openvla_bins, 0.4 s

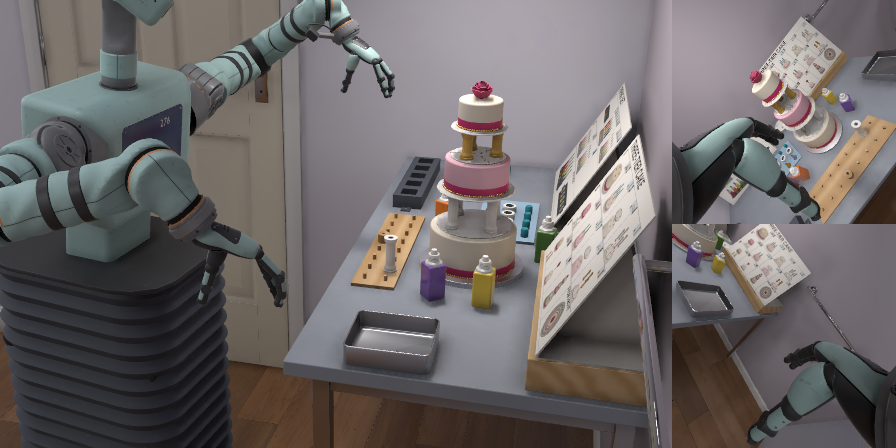R -126 96 1159, 0 92 39, 100 -2 3, 81, tips 13 -10 103, 18 89 104, 3 90 105. L 64 -285 1877, 0 92 39, -92 -15 37, 81, tips 13 10 103, 18 -89 104, 3 -89 105. Base. Camera 813, 0 -92 -39

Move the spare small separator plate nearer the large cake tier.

128 128 128 128 128 128 255 128 128 128 128 128 128 128 128 128 128 128 128 128 128 128 246 128 128 128 126 128 128 128 151 122 128 128 128
